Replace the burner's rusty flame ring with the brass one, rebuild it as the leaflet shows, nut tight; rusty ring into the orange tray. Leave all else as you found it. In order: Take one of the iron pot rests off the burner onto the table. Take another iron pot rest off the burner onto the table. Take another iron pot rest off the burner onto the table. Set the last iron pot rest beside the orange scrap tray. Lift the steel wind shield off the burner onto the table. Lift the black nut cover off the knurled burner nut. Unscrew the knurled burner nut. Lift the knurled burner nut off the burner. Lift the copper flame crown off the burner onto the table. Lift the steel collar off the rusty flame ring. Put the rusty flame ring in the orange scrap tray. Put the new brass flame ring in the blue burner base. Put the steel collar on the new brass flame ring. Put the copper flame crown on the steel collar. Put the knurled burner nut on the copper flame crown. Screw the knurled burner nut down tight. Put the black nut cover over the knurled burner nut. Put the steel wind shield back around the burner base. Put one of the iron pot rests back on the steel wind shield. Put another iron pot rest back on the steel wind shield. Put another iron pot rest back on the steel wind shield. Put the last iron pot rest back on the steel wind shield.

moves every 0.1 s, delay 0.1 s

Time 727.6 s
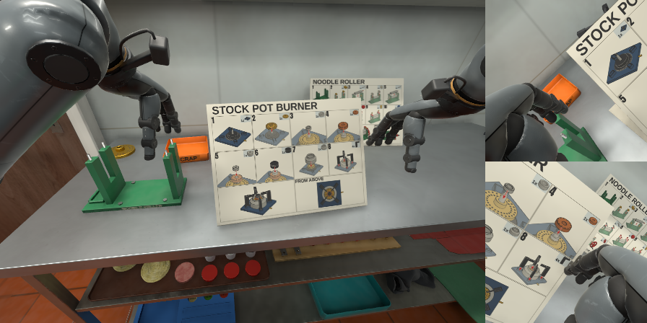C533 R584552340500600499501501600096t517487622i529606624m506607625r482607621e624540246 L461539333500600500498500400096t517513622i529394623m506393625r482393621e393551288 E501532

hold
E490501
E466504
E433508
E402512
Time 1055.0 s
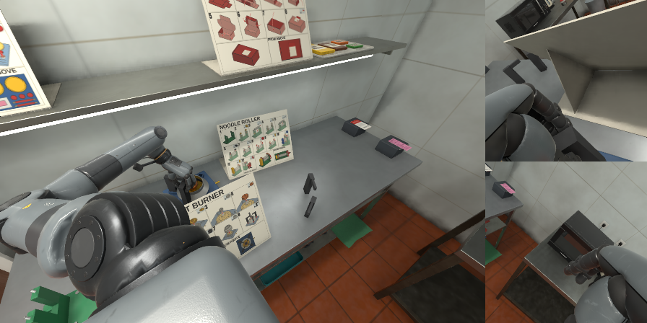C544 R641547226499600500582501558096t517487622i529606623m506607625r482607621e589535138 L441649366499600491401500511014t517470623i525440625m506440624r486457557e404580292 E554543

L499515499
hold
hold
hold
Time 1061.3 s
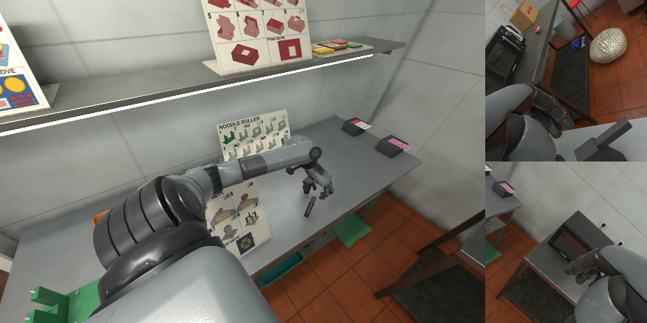C544 R641547226499600500582501558096t517487622i529606623m506607625r482607621e588535139 L575652363505600509414499552047t517485624i526422625m506421625r487460566e474600334 E554543

hold
hold
hold
L500505499500501500500t500497500i500503500m500503500
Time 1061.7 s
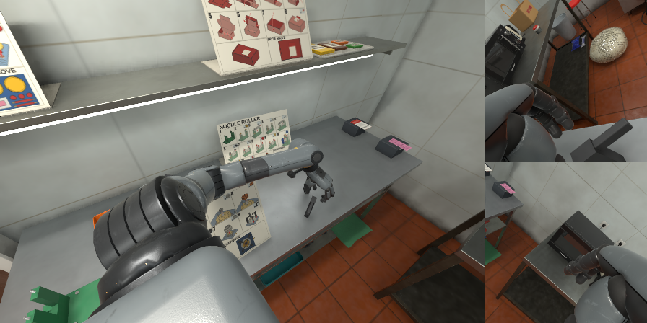C544 R641547226499600500582501558096t517487622i529606623m506607625r482607621e589535138 L576653363505599509414500551047t517485624i526422625m506421625r487460566e475600333 E554543

L500511499t500495500i499505500m500505500
L500516499i499505500m500505500
L499520500499501500500t500496500i499506500m500505500
L500521501t500496500i499506500m500505500
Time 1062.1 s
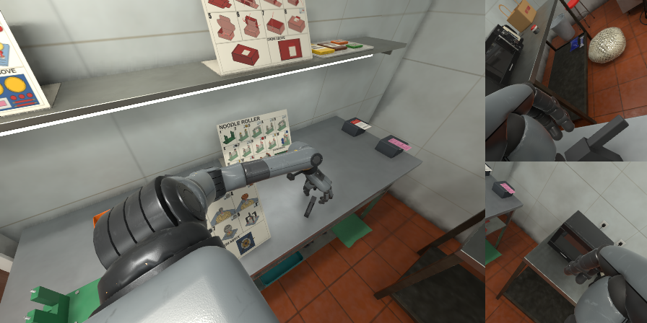C544 R641547226499600500582501558096t517487622i529606623m506607625r482607621e589535138 L576660362505600508415500553037t517480624i526427625m506427625r487460566e476602332 E554543

L501518501t500496500i499506500m500505500
L501513501t500496500i499506500m500505500
L500508500t500496500i499506500m500505500
Lt500496500i499506500m500505500
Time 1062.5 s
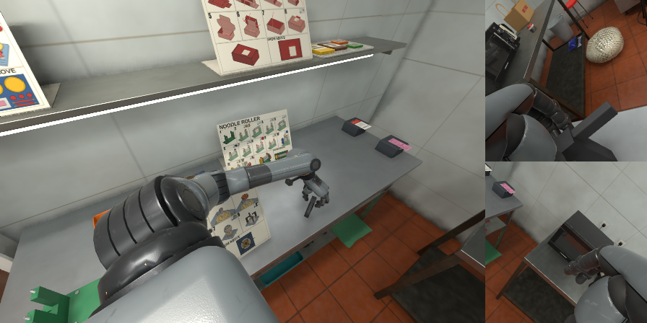C544 R641547226499600500582501558096t517487622i529606623m506607625r482607621e589535138 L576666363505600508415500553027t517477624i525434625m506432625r487460566e479603331 E554543

Lt500496500i499507500m500505500
Lt500495500i500501499m500505500
Lt500495500m500505500
Lt500501500m500505500
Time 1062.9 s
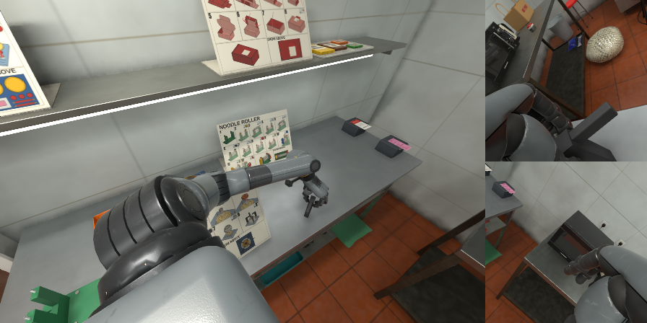C544 R641547226499600500582501558096t517487622i529606623m506607625r482607621e589535138 L576666363505600508415500553018t517473624i525438625m506438625r487460566e479603331 E554543

Lt501494498i500506499m500503498
Lt502480493i499512497m500509495r500500498
Lt504466486i499517494m500514492r500500497
L500498500t504465485i499518493m500516492
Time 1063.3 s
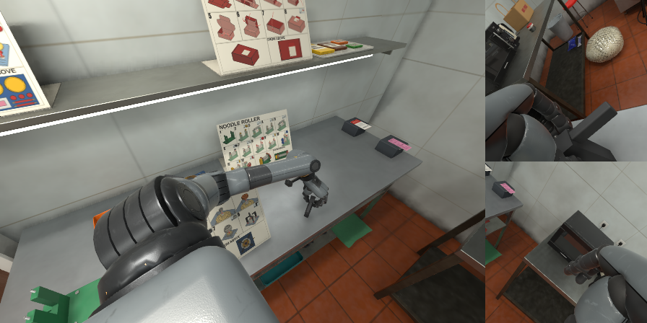C544 R641547226499600500582501558096t517487622i529606623m506607625r482607621e589535138 L576666363505600508415500553015t517471623i525440624m506440624r487460565e479603331 E554543

L500490501r500500497
L499480502r500500497
L495473503
L489471506500502500500i498519493r500500497
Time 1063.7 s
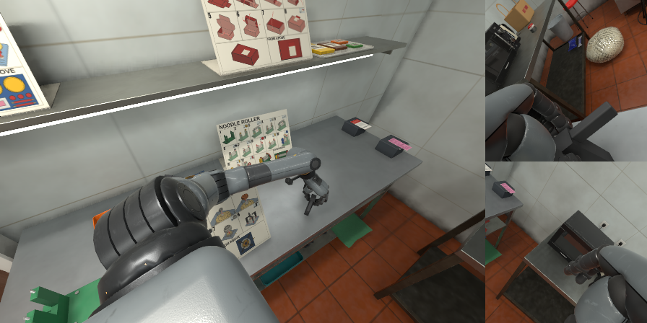C544 R641547226499600500582501558096t517487622i529606623m506607625r482607621e589535138 L575660363505600508415500553014t516470623i525440625m506440624r487460561e476601332 E554543

L479476513499507501500
L469485520499511502500
L462493525498513502500i498519492r500499498
L457497528498515502500
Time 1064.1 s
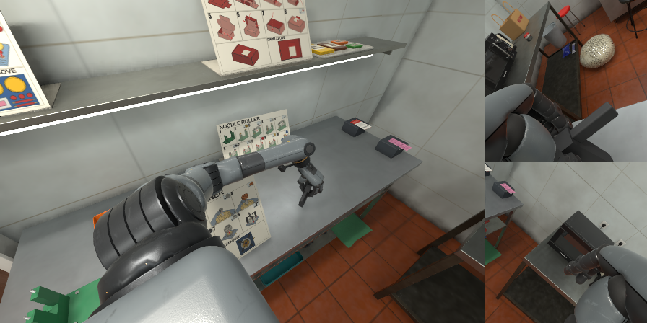C544 R641547226499600500582501558096t517487622i529606623m506607625r482607621e589535138 L565653370504600507422499563014t516470623i525440625m506440624r487460559e472596336 E554543

L455498529498515502500
L455498528498514502500t505467486r500499499
L455498527498515502500
L456498526498515502500
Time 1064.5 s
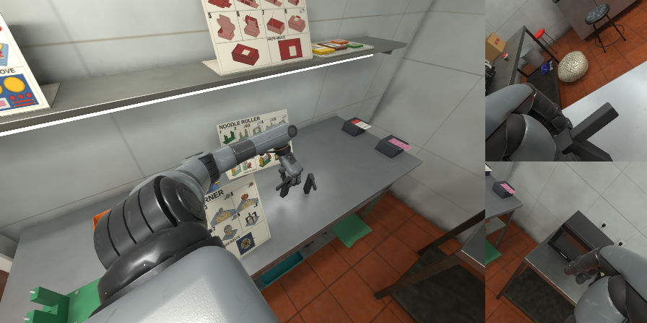C544 R641547226499600500582501558096t517487622i529606623m506607625r482607621e589535138 L545653382503600503438499578014t516470623i525440625m506440624r487458558e472591340 E554543

L454498523498514503500r500499499
L453498518498514503500
L451498512499515501500
L450498506500515499500
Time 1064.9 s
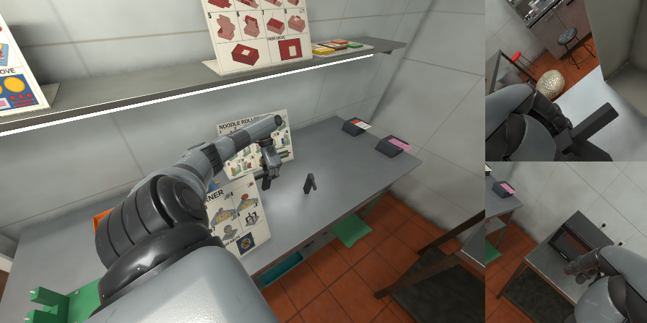C544 R641547226499600500582501558096t517487622i529606623m506607625r482607621e589535138 L525653392501600500457500590014t516470623i525440625m506440624r486457557e472586342 E554543

L448498500500515499500
L447498496500514498500
L447498494500514498500e463493496
L448498494500515498500e465489495
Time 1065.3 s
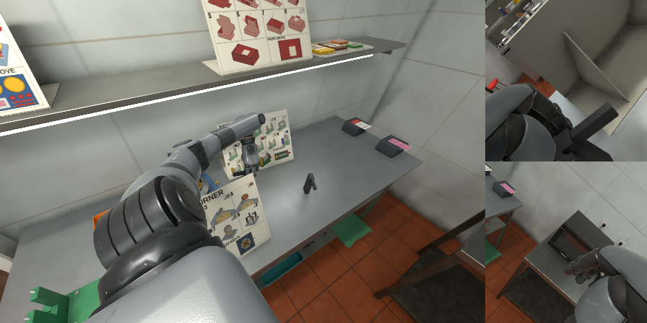C544 R641547226499600500582501558096t517487622i529606623m506607625r482607621e589535138 L503653392505600500477501597014t516470623i525440625m506440624r486457557e458584341 E554543

L448498493500515498500
L448498493500514498500
L450497493500513498500
L454498494500512498500
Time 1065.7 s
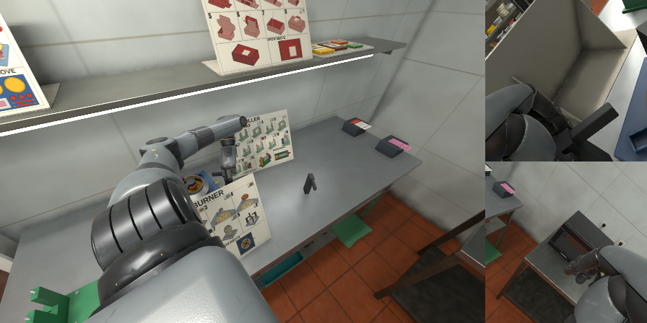C544 R641547226499600500582501558096t517487622i529606623m506607625r482607621e589535138 L480653390508600499500501600014t516470623i525440625m506440624r486457557e443579338 E554543

L467502496500509499500
L482505498500505500500
L493504499
hold
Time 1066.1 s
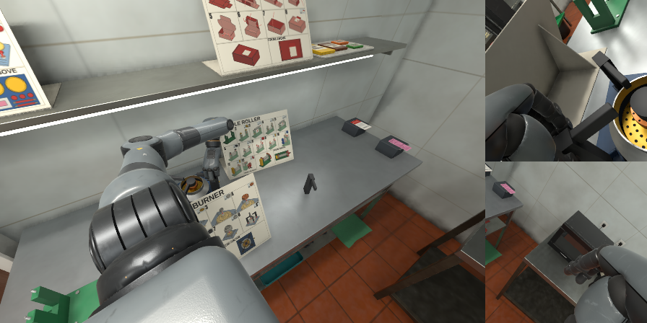C544 R641547226499600500582501558096t517487622i529606623m506607625r482607621e589535138 L467655388510599498511501599014t516470623i525440625m506440624r486457557e439578337 E554543

hold
hold
L500498499
Lt506467486i498520491
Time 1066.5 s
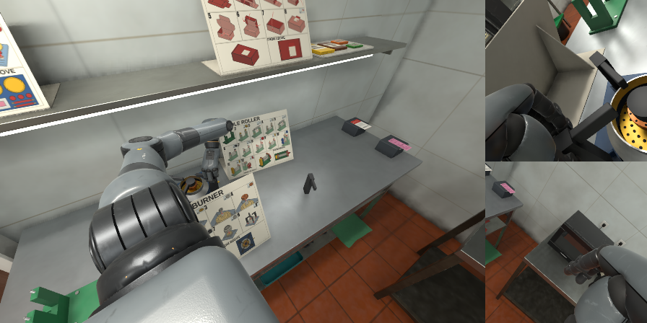C544 R641547226499600500582501558096t517487622i529606623m506607625r482607621e589535138 L467655388510600498511501599014t516470623i525440625m506440624r486457557e439578337 E554543

L501499498501501501500
L501501495501501504500
L500503494501501505500
L500507496
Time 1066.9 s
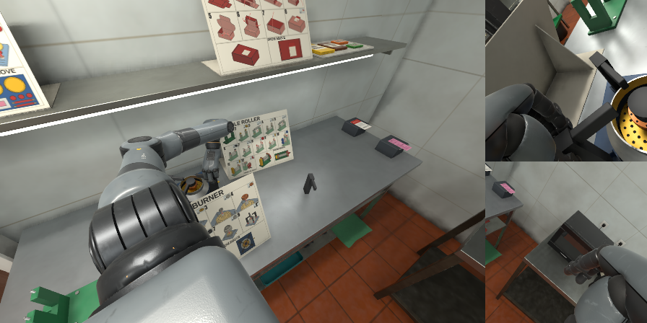C544 R641547226499600500582501558096t517487622i529606623m506607625r482607621e589535138 L467656387505600500512500599014t517470623i525440625m506440624r486457557e438578336 E554543

L500510498
L500511499
L500510500
L500509500
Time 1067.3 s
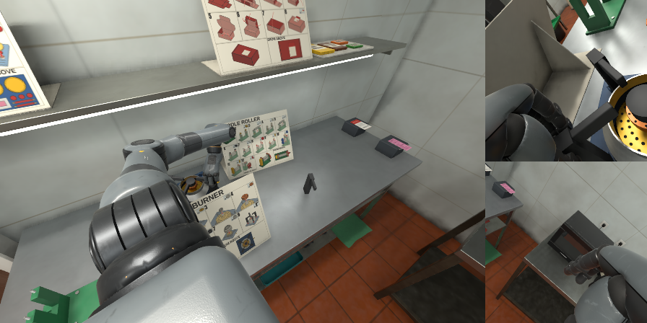C544 R641547226499600500582501558096t517487622i529606623m506607625r482607621e589535138 L467661387505600499513500599014t517470623i525440625m506440624r486457557e440581336 E554543

L500505499501500501500
L500501499
hold
Lm500515493
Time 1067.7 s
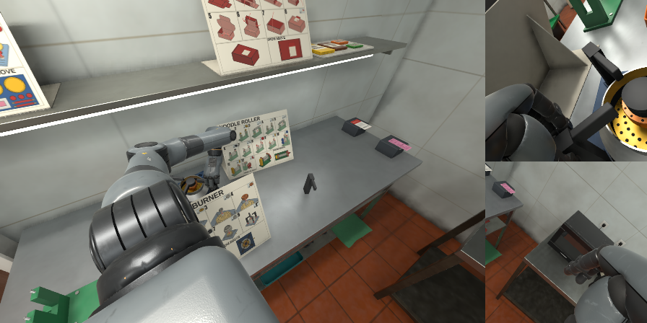C544 R641547226499600500582501558096t517487622i529606623m506607625r482607621e589535138 L467663387504600500512499599014t517470623i525440625m506440624r486457557e441582336 E554543

L500499500
L500500500t503483495i499510496m500508497
L500499500t500501500i500501500m500501500
Li500499500m500499500
Lt500501500i500498500m500498500
L500499500t500501500i500498500m500498500
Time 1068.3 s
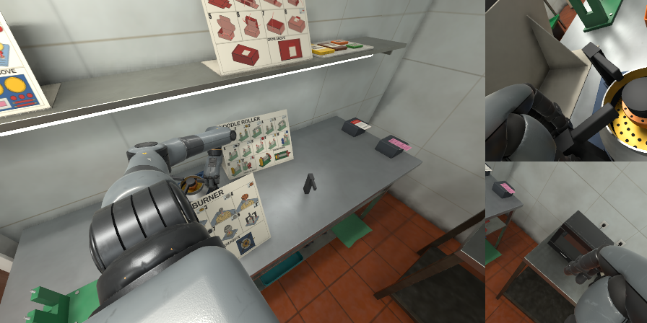C544 R641547226499600500582501558096t517487622i529606623m506607625r482607621e589535138 L467663387504600500513499599019t516473623i525438625m506438625r486457557e441582336 E554543

Lt500502500i500497500m500497500
L500493500t500507500i501491500m500492500r500501504
L500483499t500511500i501486500m500486500r500502506
L501474499t500510500i501486500m500486500r500503507
L503468500m500491500r500501505e491479503
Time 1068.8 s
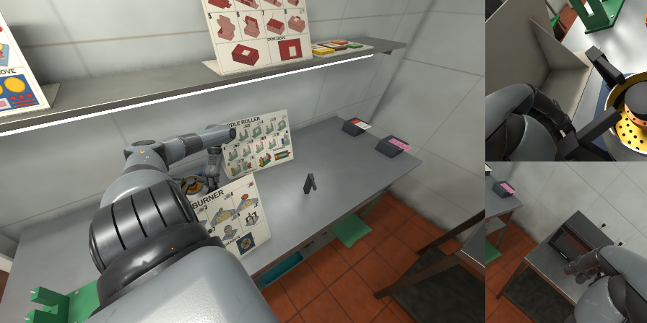C544 R641547226499600500582501558096t517487622i529606623m506607625r482607621e589535138 L467656387504600500512499599041t516482623i526425625m506425625r487459562e438578336 E554543

L512471503500496499500r500500504e497477506
L525482506501489498500e506488508
L538492508501483498500r500500502
L547499510501480497500
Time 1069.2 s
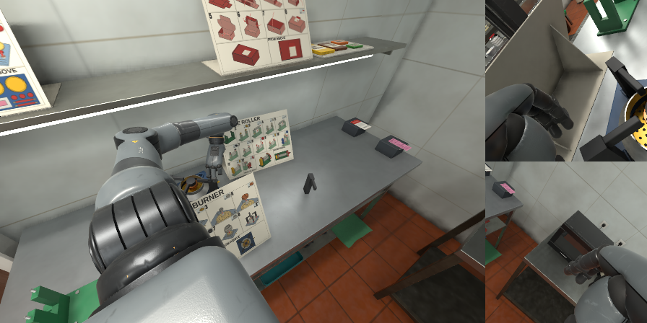C544 R641547226499600500582501558096t517487622i529606623m506607625r482607621e589535139 L478647389506600502497498600047t516485623i526421625m506422625r487460566e440573339 E554543

L552502512502478497500
L552502512503477497500
L552502511503478497500
L552502511503478497500
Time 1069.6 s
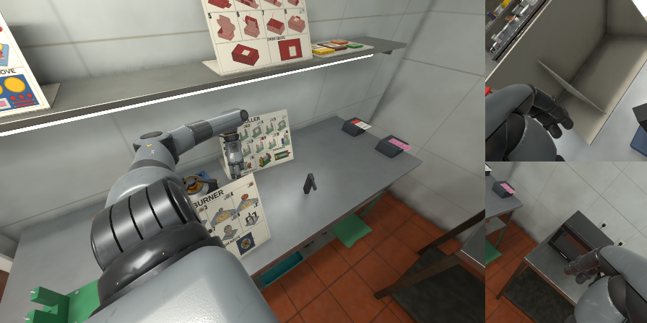C544 R641547226499600500582501558096t517487622i529606623m506607625r482607621e589535138 L498648393508599507468496595047t516485623i526421625m506422625r487460566e449579341 E554543

L552502510503478497500
L553502508503478497500
L553502505503478497500
L553503503504478497500
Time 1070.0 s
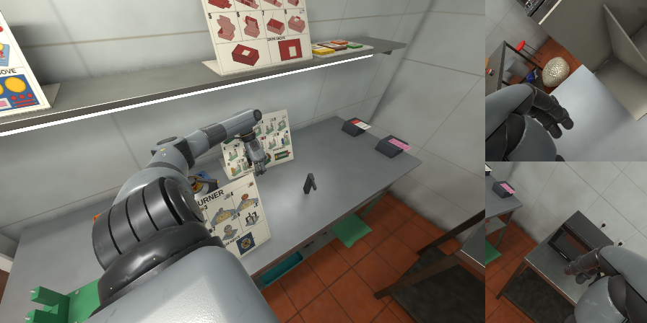C544 R641547226499600500582501558096t517487622i529606623m506607625r482607621e589535138 L524649397508599513435495576047t516485623i526421625m506422625r487460566e457584341 E554543

L553503499504478497500
L553502496503478496500
L553502495503478496500
L553503494504478497500
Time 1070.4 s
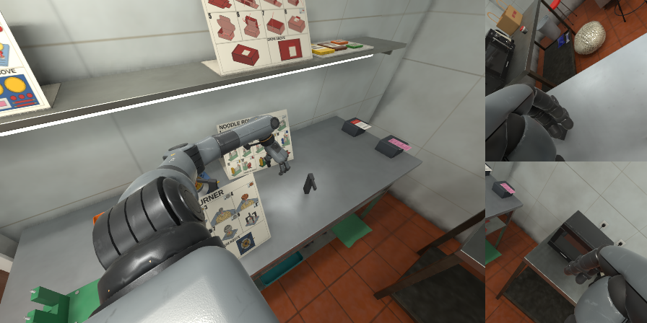C544 R641547226499600500582501558096t517487622i529606623m506607625r482607621e589535138 L545649396507598518416496554047t516485623i526421625m506422625r487460566e463589340 E554543

L553503493504478497500
L554502493503478497500
L554502493503478497500
L552502494504479497500
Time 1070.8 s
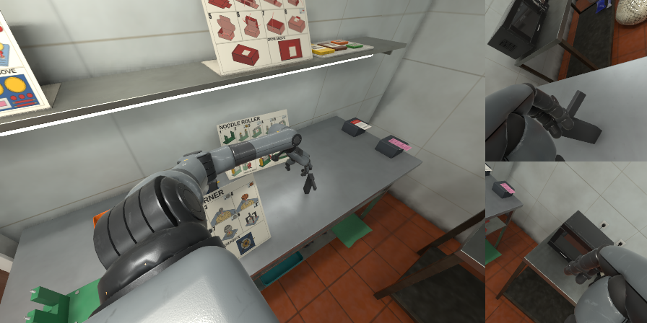C544 R641547226499600500582501558096t517487622i529606623m506607625r482607621e589535138 L568650394503597523403497523047t516485623i526421625m506422625r487460566e474594338 E554543

L542504494504483497500
L525508496503489498500
L511508498502495499500
L503504499
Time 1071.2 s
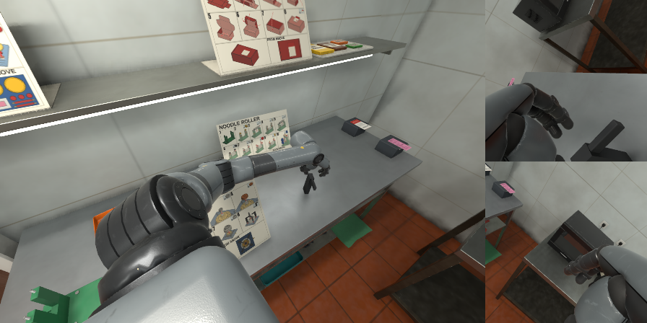C544 R641547226499600500582501558096t517487622i529606623m506607625r482607621e588535139 L583653391500596527400500501047t516485623i526421625m506422625r487460566e483597335 E554543

hold
L499501500500500500500
hold
hold
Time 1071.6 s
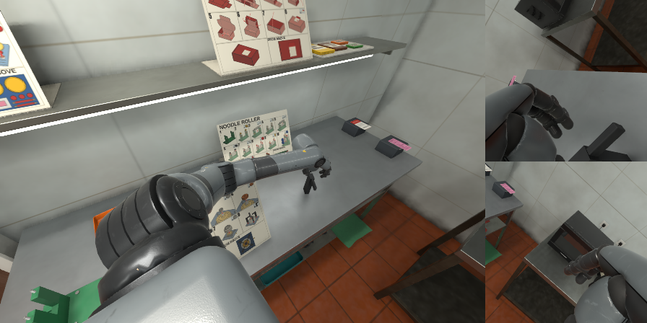C544 R641547226499600500582501558096t517487622i529606623m506607625r482607621e589535138 L584653391500596527400500500047t516485623i526421625m506422625r487460566e484597335 E554543

L500505503t500495500i499506500m500505500
L500511505
L500517507t500495500m500505500
L499521508t500496500i499506500m500505500
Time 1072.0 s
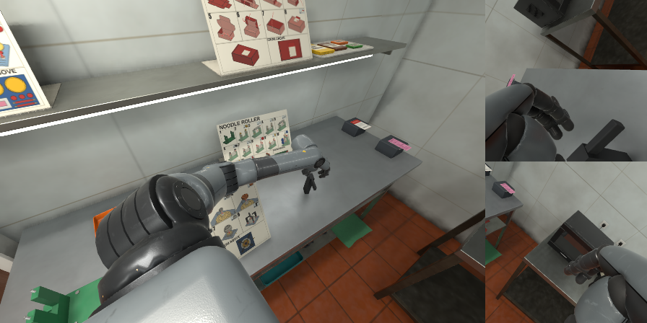C544 R641547226499600500582501558096t517487622i529606623m506607625r482607621e589535138 L584656393500596527400500500039t516481623i526426625m506426625r487460566e486597334 E554543

L499521507t500496500i499506500m500505500
L500519505i499507500m500505500
L500514504t500496500i499507500m500505500
L500508502t500496500i499507500m500505500
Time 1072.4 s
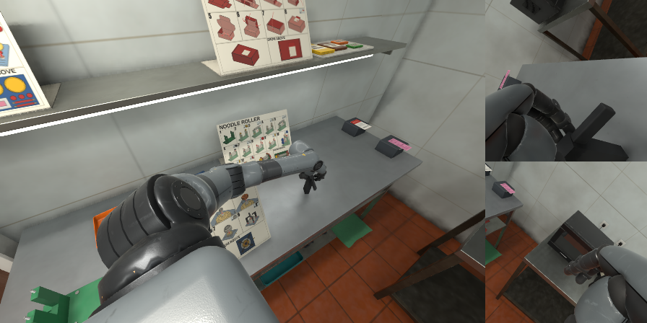C544 R641547226499600500582501558096t517487622i529606623m506607625r482607621e589535138 L584665396500596527400500500029t516477623i525433625m506431625r487460566e491598333 E554543

L499503501t500496500i499507499m500505500
Lt500496500i499507499m500505500
Lt500496500i500502500m500505500
Lt501500500m500505500
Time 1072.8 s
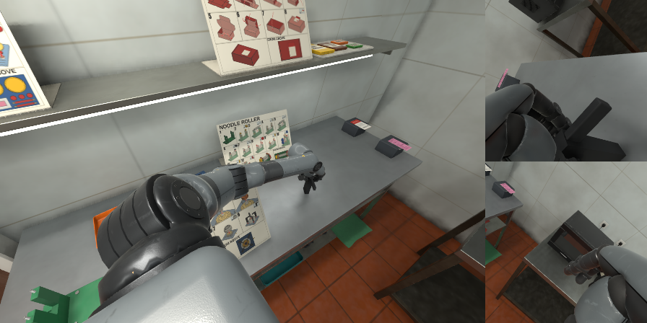C544 R641547226499600500582501558096t517487622i529606623m506607625r482607621e589535138 L584667396500596527400500500019t516474624i525440625m506437625r487460566e492598333 E554543

Lt500501500m500505500
Lt501493498i500505498m500503498
Lt502477494i499512496m500508496r500500498
Lt504465487i499517493m500513493r500500497
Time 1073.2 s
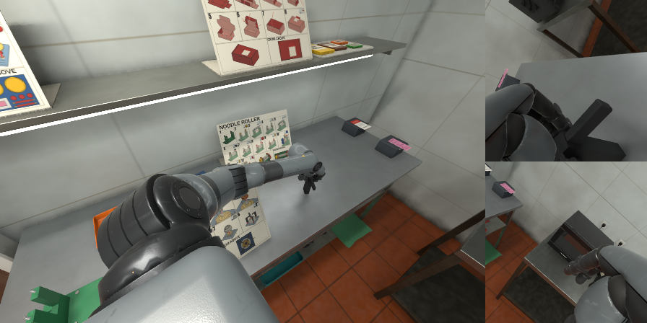C544 R641547226499600500582501558096t517487622i529606623m506607625r482607621e589535138 L584667396500596527400500500017t517474624i525441625m506441625r487460566e491598333 E554543

L500498500t504463484i498518492m500515492
L500490500t505464485i498520492m500516492r500500497
L500479501r500500497
L501467500t505465485
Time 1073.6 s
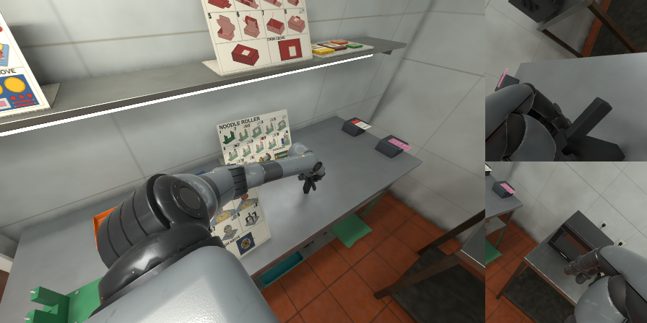C544 R641547226499600500582501558096t517487622i529606623m506607625r482607621e589535138 L584665396500596527400500500014t516471623i525441625m506441624r487460563e489597333 E554543

L500460499r500500497
L498460499
L496463500
L489470501m500517491r500499498
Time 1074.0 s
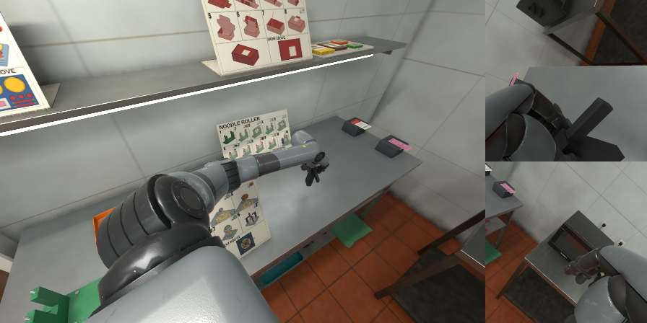C544 R641547226499600500582501558096t517487622i529606623m506607625r482607621e589535138 L583649396500596527400500500014t516471623i525441625m506440624r487460560e484594337 E554543

L481476502
L468485504
L458490505499501500500r500499498
L451495506499502500500
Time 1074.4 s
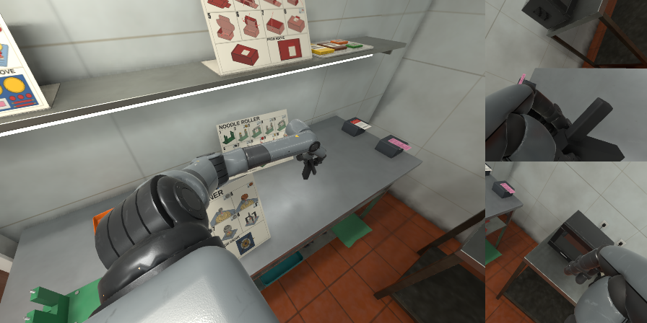C544 R641547226499600500582501558096t517487622i529606623m506607625r482607621e588535138 L572641398500596527400500500014t516471623i525441625m506441624r487459558e470592339 E554543

L449497506500502500500
L449499506
L450498506500501500500
L450498506
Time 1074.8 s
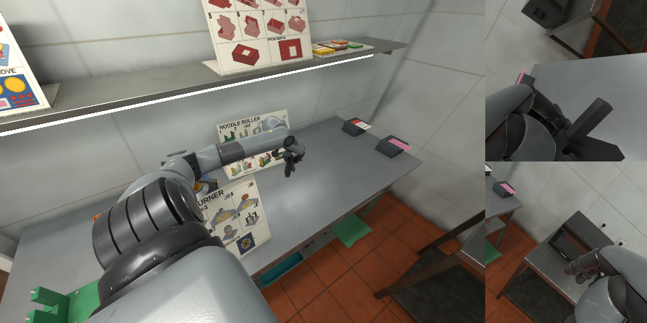C544 R641547226499600500582501558096t517487622i529606623m506607625r482607621e589535138 L551640401501596527400500502014t516471623i525441625m506441624r487458556e452589337 E554543

L449498506499501501500
L448499506499502501500
L448499507
L449499506500501500500
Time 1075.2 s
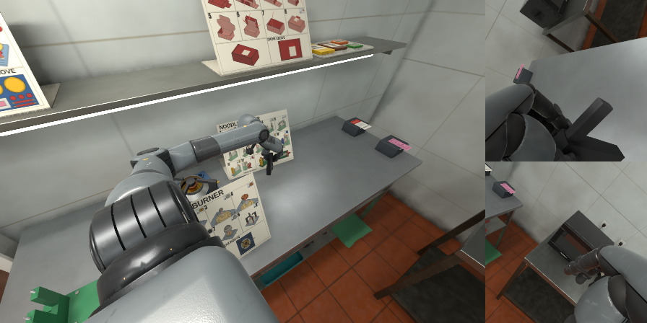C544 R641547226499600500582501558096t517487622i529606623m506607625r482607621e589535138 L528640404501596527400500505014t516471623i525441625m506441624r487458556e437584333 E554543

L449498506500501500500
L449498506500501501500
L449498507499502501500
L449499507
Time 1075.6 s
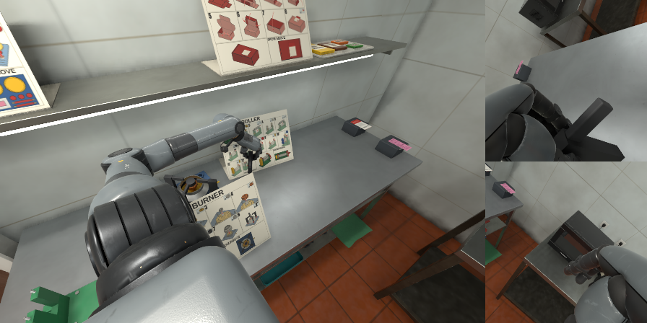C544 R641547226499600500582501558096t517487622i529606623m506607625r482607621e589535138 L506640407502596527400500506014t516471623i525441625m506441624r487458556e427581327 E554543

L449499506500501500500e484493489
L449499506
L449498506500501501500
L449498506499501501500
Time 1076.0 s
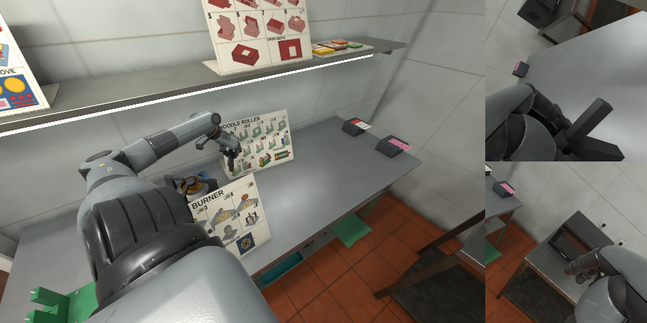C544 R641547226499600500582501558096t517487622i529606623m506607625r482607621e589535138 L480640411503596527400500508014t516471623i525441625m506441624r487458556e421579322 E554543

L449498506499501500500
L450499506500501500500
L451499506500501501500
L455504505499501501500
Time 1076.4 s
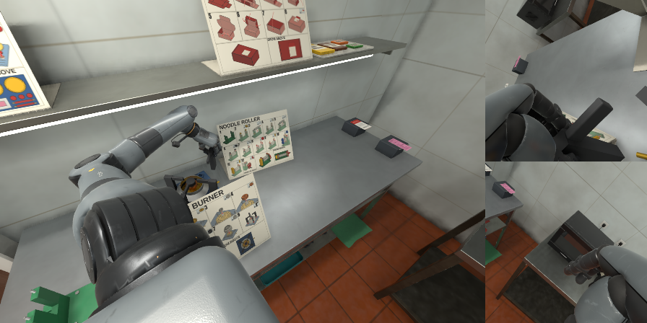C544 R641547226499600500582501558096t517487622i529606623m506607625r482607621e589535138 L458640414503596527401500510014t516471623i525441625m506441624r487458556e419579321 E554543

L462510504500501501500
L473520503500501501500
L484528502
L493527501
